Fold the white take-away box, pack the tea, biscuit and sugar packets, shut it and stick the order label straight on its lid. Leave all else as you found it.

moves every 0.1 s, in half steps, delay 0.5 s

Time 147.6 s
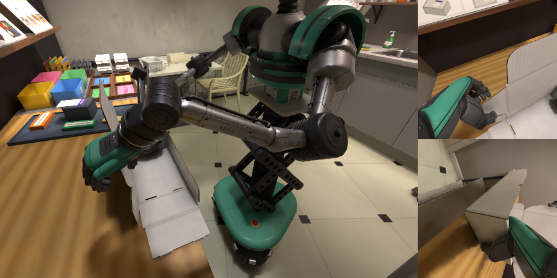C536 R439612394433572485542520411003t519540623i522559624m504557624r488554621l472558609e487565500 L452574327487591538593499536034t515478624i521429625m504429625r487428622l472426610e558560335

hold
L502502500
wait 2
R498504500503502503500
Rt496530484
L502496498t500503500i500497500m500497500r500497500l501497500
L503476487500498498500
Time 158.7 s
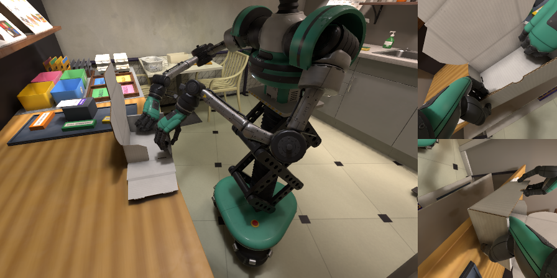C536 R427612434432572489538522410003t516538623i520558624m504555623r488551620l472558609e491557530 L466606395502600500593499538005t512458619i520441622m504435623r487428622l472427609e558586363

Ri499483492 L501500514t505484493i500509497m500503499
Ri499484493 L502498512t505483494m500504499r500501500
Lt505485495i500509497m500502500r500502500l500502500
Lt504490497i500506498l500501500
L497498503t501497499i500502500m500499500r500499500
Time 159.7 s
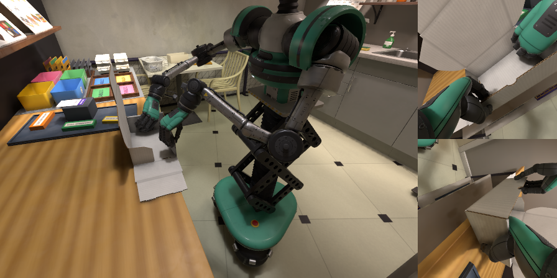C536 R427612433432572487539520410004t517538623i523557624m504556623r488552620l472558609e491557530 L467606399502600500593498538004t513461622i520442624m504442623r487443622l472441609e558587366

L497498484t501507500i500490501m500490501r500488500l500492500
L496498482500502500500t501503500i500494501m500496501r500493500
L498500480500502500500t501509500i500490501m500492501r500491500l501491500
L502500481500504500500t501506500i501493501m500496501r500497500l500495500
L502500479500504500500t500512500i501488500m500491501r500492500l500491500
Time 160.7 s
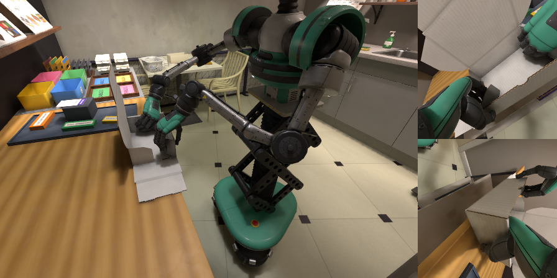C536 R428612433432572487539521410004t517538623i523557624m504556623r488552620l472558609e491557530 L466606393501600500594499535032t515477623i521427625m504431624r487430622l472428610e559586363

L512500463
hold
hold
L498498500500500500500
Rt494531483m500498500r500498499
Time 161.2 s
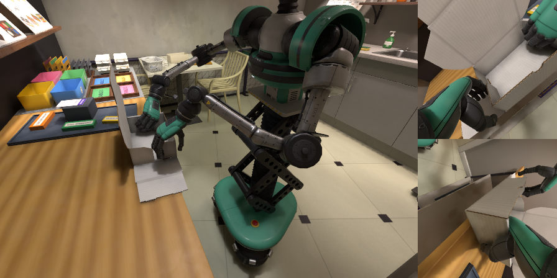C536 R428612433432572487539520410003t517538623i523557624m504556623r488552620l472558609e491557530 L468606383501600500597499523048t515485624i521421625m504422625r487422622l472419610e564585356

L503500497500504500500t500501500i500499500m500499500r500499500l500499500
L517500494501522504500
L530500489502542510500t500502500i500498500m500498500r500498500l500498500
L538498488505552513500
L540498487505552513500t500502500i500498500m500498500r500498500l500498500e568460447
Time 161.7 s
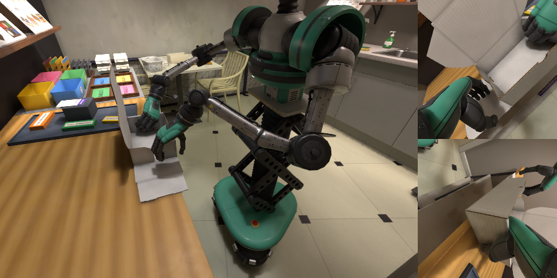C536 R428612433432572487539520410004t517538623i523557624m504556624r488552620l472558609e491557530 L469605380501600500598499519050t515486624i521421625m504421625r487421622l472418610e567583352

R502506500503496503500 L540498487505552513500
R502506502503494503500 L541500489505550515500t500502500i500498500m500498500r500497500l500498500
R504506501503492503500 L543504491508548519500
R505506503502492502500 L543506493513546522500t500502500i500498500m500498500l500499500
L544510497518542525500t500502500i500498500m500498500r500498500l500498500
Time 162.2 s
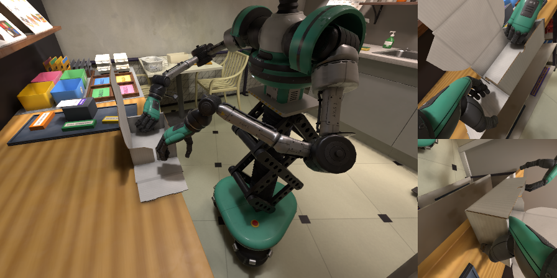C536 R428612433432572487539520410004t517538623i523557624m504556624r488552620l472558609e491557530 L476605378495600502599506490054t515487624i521419625m504419625r487419622l472416610e577580345

L545516499520536528500t500502500i500498500m500498500e561476497
L547522500525530531500t500503500i500497500m500497500r500497500l501498499e562506522
L547528500528524535500i500498500m500498500
L546536496528514535500t500504500i500497500m500497500r500497500l500497499
Rm500497499r501497499 L545540490528504535500t500502500l499496499
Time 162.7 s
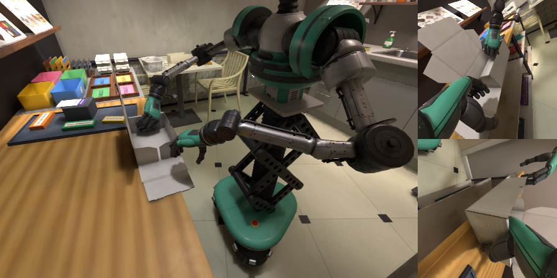C536 R429612433433572483544520412003t517538623i523557624m504556624r488552620l472558609e491557531 L486606376481597514583524450059t515490624i521416625m504416625r487416622l472413610e594568334

L544548485528490535500t500503500i500497500m500497500r500497500l499495498
L541558479528478535500
L533562473525470530500t500502500i500498500m500498500l500497499
L519560465520468526500
L500560459514464519500
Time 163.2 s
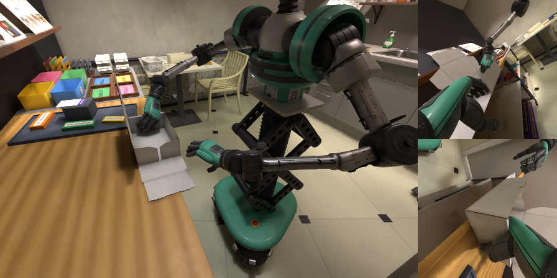C536 R428612433433572483544521412003t517538623i523557624m504556624r488552620l472558609e491557531 L497612376459582541559558444066t515494624i521412625m504413625r487412622l473412609e610571342

L484558454509462514500
L475556450504462511500
L471550451504464509500e455526536
L465530460503474505500e461518517
L461506471500484502500
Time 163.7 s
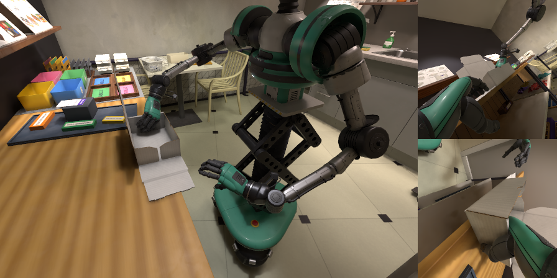C536 R429612433433572483544521412003t517538623i523557624m504556624r488552620l472558609e491557531 L504625368429556542548583471072t515496624i521410625m504410625r487410622l472408608e618586369

L472496483
hold
hold
hold
hold
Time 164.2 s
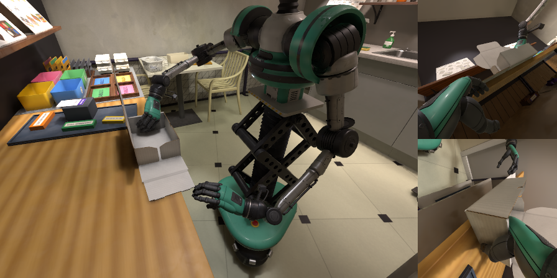C536 R429612433433572483544521412003t517538623i523557624m504556624r488552620l472558609e491557531 L496636356415548522547588489072t515496624i521410625m504410625r487410622l472407608e607594380

L500478498
L501454496500500498500
L499442496499502494500
L498442500499504494500e533482474
L492442502499506494500e527480466
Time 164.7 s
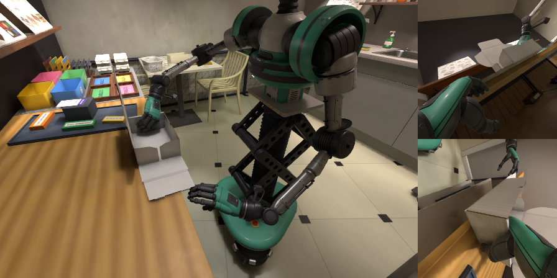C536 R429612433433572483544521412003t517538623i523557624m504556624r488552620l472558609e491557531 L493635354415548520547588490072t515496624i521410625m504410625r487410622l472407608e605594380

L490444502496508493500
L487444505496512493500m500499500
L483444508498514492500
L478446511498516492500
L474450512496516493500
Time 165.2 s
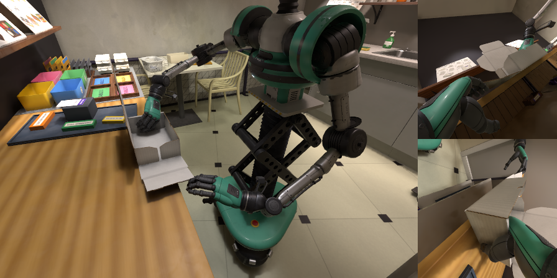C536 R429612433433572483544521412003t517538623i523557624m504556624r488552620l472558609e491557531 L493623354417552522550586488072t515496624i521410625m504410625r487410622l472407608e611592377

Rt493531483i497483492m501497498 L470454514496518493500
L466456515496518493500i499498500e475476438
L465458518496520493500e469474439
L465460520497520495500e464476444
L465466520497518497500
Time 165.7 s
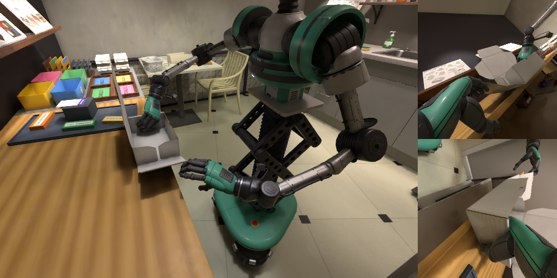C536 R428612433433572484543521412003t517538623i523557624m504556624r488552620l472558609e491557531 L489609356424558530555581479072t515497624i521410626m504409625r487409622l472407608e614586365

Rt495530484i501481492m500497499r500497498 L464470524498518498500
L461474529496518501500i501498499
L460478533495516505500
Ri497483492r501495498 L460484535493516508500
L458484535493516508500
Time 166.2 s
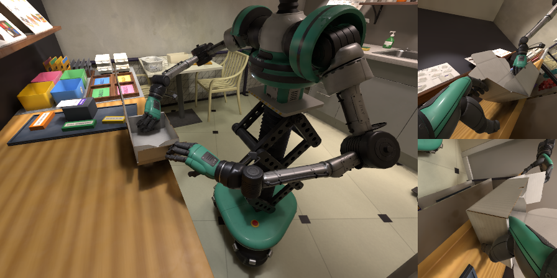C536 R429612433433572484544521413003t515539623i519558624m505556624r488552620l472558609e491557531 L481599361434564540555577467072t515497624i520410626m504409625r487409622l472407608e606580350

L458490533491514508500
R500504500501500504500 L458496535491514508500
L456500536490512510500i500499501
L456502536488512511500
L458508531482514510500e444496506
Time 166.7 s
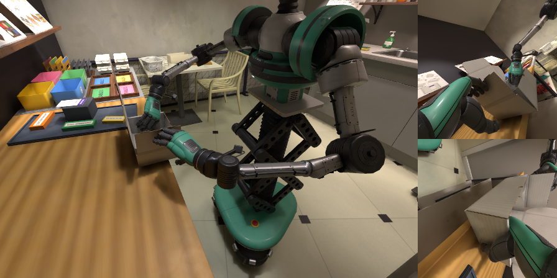C536 R429612433433572483544521413003t517538623i522558624m505556624r488552620l472558609e491557531 L471593370439564547546577456072t515497624i521409625m504409625r487409622l472407608e594580345

L456514526476516511500i501500500l500501500e443490500
L459516521470514511500e447486499
L463518516463510508500t500499500i500501500m500501500r501501500l500501500e456486495
L468516511458506505500t500496500i499501500
R500504498 L475518509456502503500t501491500i499503500m500502500r500502500l500501501
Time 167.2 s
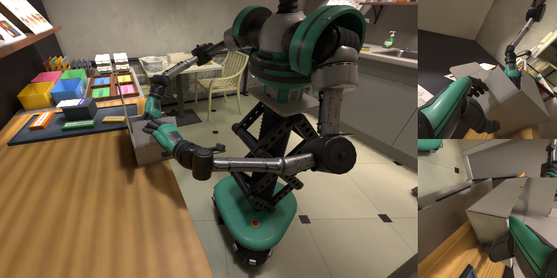C536 R429612433432572484544521413004t516538623i521558624m505556624r488552620l472558609e491557531 L461593379439563549533576443073t515497624i521409626m504409625r487409622l472407608e579582348

L481514508455498501500t501485500i499508501m500504500
L485514505457494501500t501483499i500511500m500506500r500503500l500503501
L489514504461492500500t501484499i500512500m500507500
L495514505465490501500t499507500i500499499m500502500l500503500
L497514505469490500500t499504501i500499500r500505500l500504500
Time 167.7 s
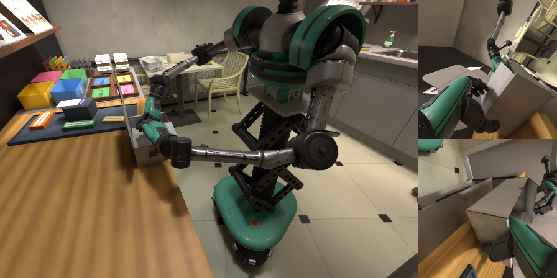C536 R429612433432572484543522413004t516538623i520558624m505556624r488552620l472558609e491557531 L451597383439571534521556420070t515494624i521408625m504410625r488410622l472408608e566579347

L497514505473488500500t499510500i500504500m500503500r500506500l499502500
L497512503478488501500t500504500i501507500l500503500
L498514500480490500500t500499500i501500500m500502500l500503500
L500516498484490499500t500499500i500501500r500504500l500506500
L500516498487490499500t500493500i500503500m500501500l500504500
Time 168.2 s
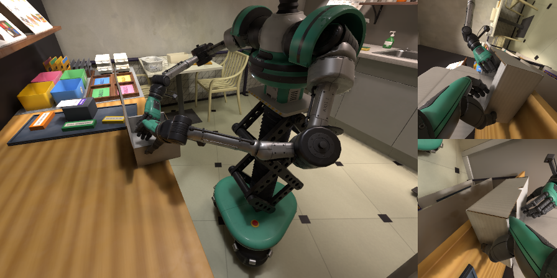C536 R429612433432572484543522413004t516538623i520558624m505556624r488552620l472558609e491557531 L448601384437577503526525407051t515482624i520415625m504417625r488413622l473413609e564574342

L502520500487492499500t500494499
L500524500489492498500t500494499i500505500m500503500r500502500l500502500
L498534502491492498500t500495499i500505500m500503499r500503500l500503500
L498542502493494497500m500503500r500504500l500503500
L500530502t500497500i501504500m500503500l500503500
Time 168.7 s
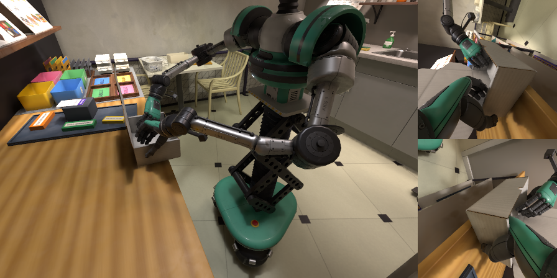C536 R429612433432572484543522413004t516538623i521558624m505556624r488552620l472558609e491557531 L448604384437576483535508407052t515485624i521416625m504419625r488421622l472419609e563573342

L500512500t500497500i501504500m500503500r500503500l500503500
Lt501496500i500505500m500503500
Lt501494500i500505500m500503500r500502500l500502500
Lt501493499i500506500m500503500r500502500l500502500
Lt501491498i500507499m500503499r500503500l500503500
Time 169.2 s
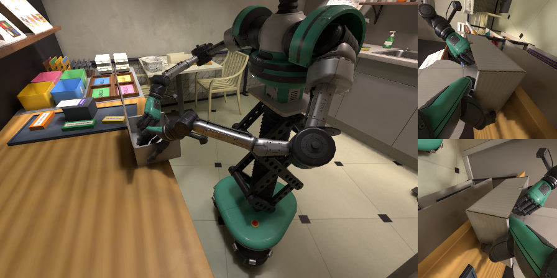C536 R429612433432572484544522413004t516538623i520558624m505556624r488552620l472558609e491557531 L448612384440575473541500409040t515477623i520421625m504423625r488426622l472423609e563575345

Lt501489498i500507499m500504500r500503500l500503500
Lt501489498i500507499m500504500r500503500l500503500
Lm500503500
L498500502500500500500t501493499i500504500m500501500r500502500
Lt501495499i500502500
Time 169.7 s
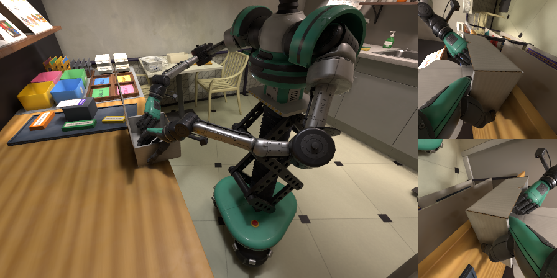C536 R429612433432572484544522413004t516538623i520558624m505556624r488552620l472558609e491557531 L448612383440575473541500409033t515474624i521425626m504428625r488429622l472427609e563576345

Lt501497500i500500499m500499500
Lt501498500i500500499
Lt500499500i500501500
Lt500501500i500499500m500502500r500499500
Rt496530484i499482492r500496498 Lt501491498i500503500l501501500
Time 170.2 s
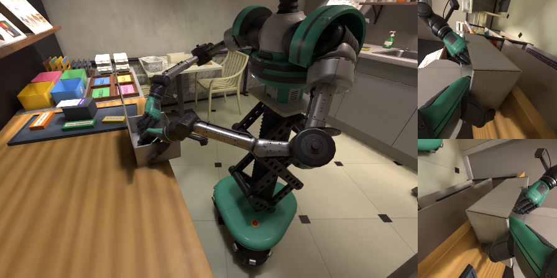C536 R429612433432572484544522413004t516538623i520558624m505556624r488552620l472558609e491557531 L449612383440575473541500409027t515472624i521429625m504432625r488433622l472430609e564576345

L498502498t502480494i500509498m500504499
Lt503470490i500514497m500506498r500501500
L498500500t503474491i500511497
Lt503477493m500506499l500501500
Lt504470487i499515496m500508497
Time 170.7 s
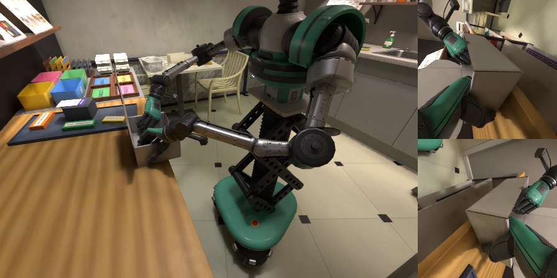C536 R429612433432572484544522413004t516538623i520558624m505556624r488552620l472558609e491557531 L448612384440575473541500409031t515475624i521427625m504431625r488433622l472430609e563576345

L499500504t504469487
Lt505466485i500517495m501509496r500502500l500502500
L498500502m501509497
hold
hold
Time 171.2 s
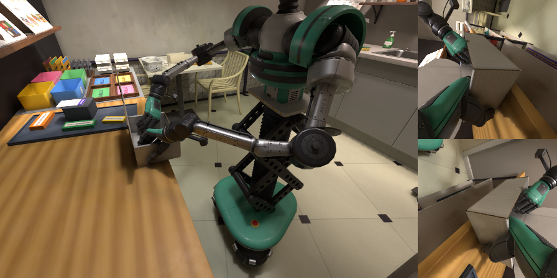C536 R429612433432572484544522413003t515538623i517557624m505556624r488552620l472558609e491557531 L449612383440575473541500409022t515470623i521431624m504434625r488434622l473432609e564576345

Li499512496
L499500506
hold
hold
L499500504
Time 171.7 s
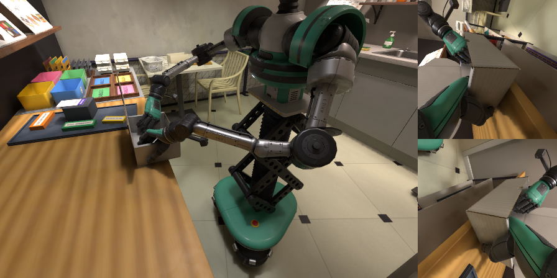C536 R429612433432572484544522413003t515538623i517557624m505556624r488552620l472558609e491557531 L449613382440575472541499409014t515466623i521436624m504437623r488435622l473434609e564575344

Rm500496498r501497499 L498498502
L500498500
L502498500t504472487
L502496498t504470486i499515495m500509497r500501500
L501496496r500503500l500503500
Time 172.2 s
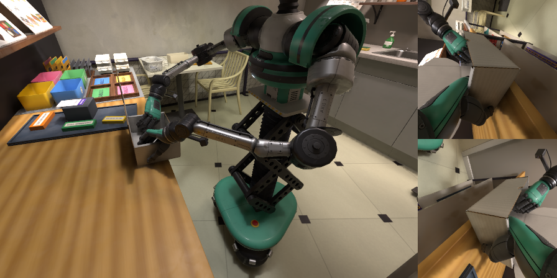C536 R429612433432572484544522413003t515538623i517557624m505556624r488552620l472558609e491557531 L449612382441575472541499409013t515465623i521436624m504437623r488436622l473434609e564575344

L501496494m500510497
L503496493
L503494493t504471486i500514495m501509497r500502500l500502500
L503494493m501509497r500502500l500502500
L503496493m500510496r500502500l500502500
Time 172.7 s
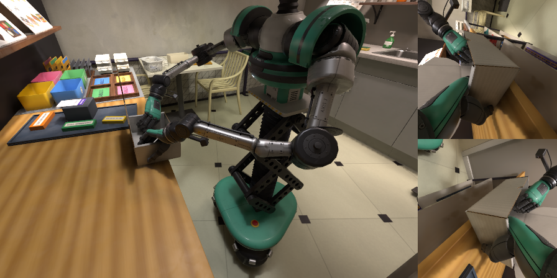C536 R429612433432572484544522413003t514538623i517557624m505556624r488552620l472558609e491557531 L449612381441576472542499409011t515463622i521436624m504437624r488436622l473434609e564575344

L503496493t504472486i500513495m500510496r500506498l500502500
L501498496500504502500i500514495m500511496
Rt500530485i503481492 L500502498494502499500
L500506500489502496500
L500508502487502495500
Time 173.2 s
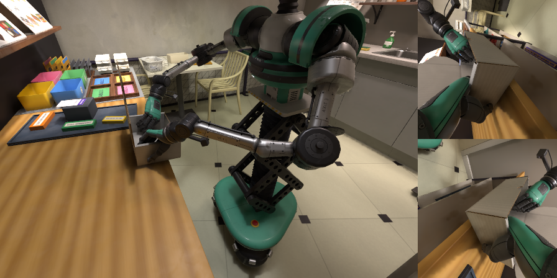C536 R429612433431571483544522413004t514538623i517558624m505556624r488552620l472558609e491557531 L450612379441576472542499409003t516459622i520441623m505440624r488439622l473438609e565574343

Ri500482492 L500510502487502495500
hold
L502508502496500499500
hold
Ri503481492
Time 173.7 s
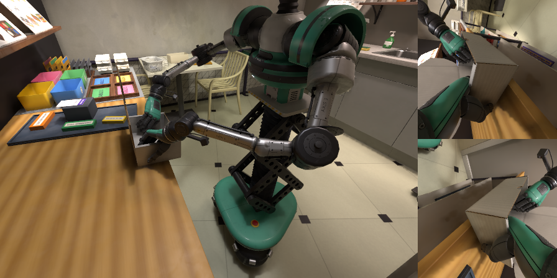C536 R429612432431571483544521413004t515538623i520558624m505557624r488553620l472558609e491557531 L450612379443576469541493409003t516459622i521440624m504441624r487441622l473440609e564574343

Lt502474488i499513496l500501500
Ri501483493 L504508499510498498500t500479491i499510497m501508497r500502499
Rt495531484i496487495 L506504499518498498500t499483493i499508498m501507497
L510504498524498499500t499485494i500507498r500501500
Ri497485494 L510506498524498499500t500487495i500505498m500506497
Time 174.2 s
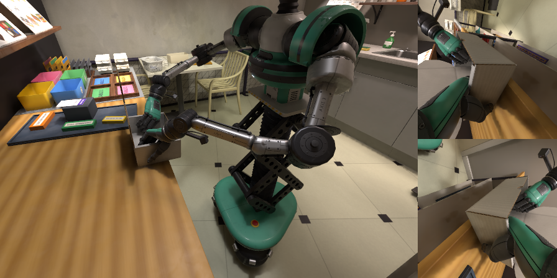C536 R429612432432572484544521413004t514539623i518558624m505557624r488553620l472558609e491557530 L450612379444575465540488409003t516459623i521440624m504441624r488442621l473440609e562574344

Rt496529484i499482492 L510512498516498499500t500488495i500504498
L510522498t501489496i500503499l500501500
L512528498504500499500t501490496m500505497
Ri497485494r500495498 L514534497r501503499
L513536495500500498500t503488496m500502499
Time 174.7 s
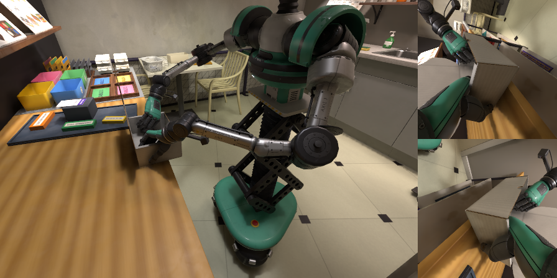C536 R429612433432572483544521413003t517539623i521559625m505556624r488553620l472558609e491557531 L451613380446580475541499409004t515460623i521441624m505441625r487441622l472441609e563574343

Rt495529485i498483493 L511536496495502497500t503491497i500502499r500502499l501501500
Ri499482492r501496498 L511536496493502497500t502497499i500501500m500501500r500501500l501500500
L512538498491502498500t501501500i500499500m500500499r500499500l500499500
L512540498491502498500t501502500m500499500
L510542498
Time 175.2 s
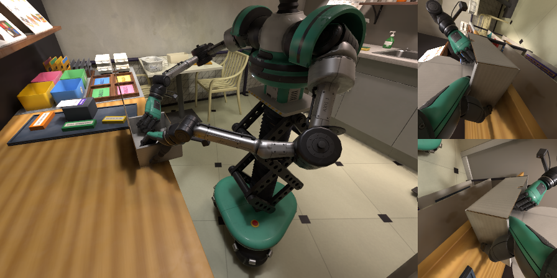C536 R429612433432572483544521413003t517539623i522559624m505556624r488553620l472558609e491557531 L452614380446582479542505410005t511461623i521441624m504441624r487441622l472440610e565574343

L510542498494502501500m500501500
hold
hold
L507526494483502508500t503503502i501495502m500501501l501499500
L503514493474502512500t504495499i501499501m500501500r500503500l501501500
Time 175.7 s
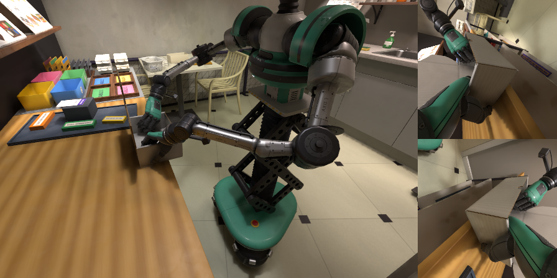C536 R429612433432572483544521413003t516539623i521558624m505557624r488553620l472558609e491557531 L453614380449583476542500409008t511462623i520439624m504439624r487439622l472439610e564574343

L499510494474502512500t505482493i500507498m500504498
L497508495477502507500t504478491i500510497m501506497
L497506495478502503500t504475487i500515494m501509496r501505498
R494506499 L494504493480500500500t503474486i500517493m501510496
R493506485 L493504479t502473486i499518493m500511496r501507497l500501500
R491506469 L494504460494500501500r500506498
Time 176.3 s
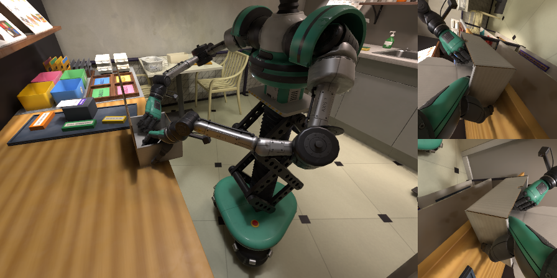C536 R429612433432571483544521413003t516539623i520558624m505556624r488553620l472558609e491557531 L453614380447579469542493409008t515461623i521438625m504439625r487440622l472439610e564574343

R492506451 L493504440t502472485i499518493r500505498
R493506438502504502500 L491502428
R491506430 L489502419497500503500
R490504426 L490504414497502503500
R485500421t503531483i499484493m500494497r500499500 L488502413
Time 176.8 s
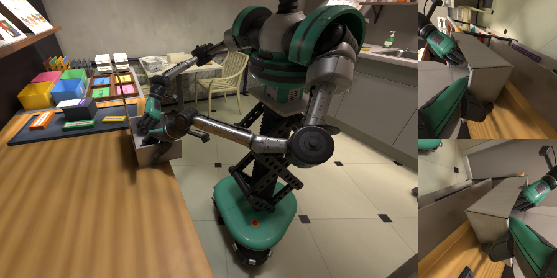C536 R429612431432571483544521413003t516539623i520558624m505556624r488553620l472558609e491557530 L452613378447575460541481411004t517458622i521438624m504440625r488442622l472440610e562574344

R476500415497502505500 L482502406498500502500
R474504416498504502500 L480506408t500473485m501511495
R487504429t502530484i501483493r501497499 L489506421
R495500448 L497502439498502502500
R496500464t501527486i501484494 L499502455t500474486i499516494m500510495
